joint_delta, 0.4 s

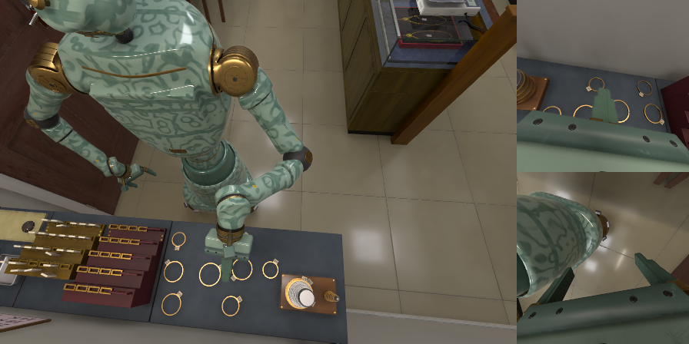R joints 6 55 -73 85 -138 31 0, 127 -320 546, -10 23 -97, 48 -84 -25, 110. L joints 32 37 -26 123 51 -96 -117, 549 229 982, 76 -9 -64, -12 -99 0, 0. Torso joints 327. Base. Camera 539 338 1650, -40 -6 -92, -6 100 -4

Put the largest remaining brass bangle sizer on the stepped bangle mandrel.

R500500500500501500500500 L493478476491459511505503 B500500500
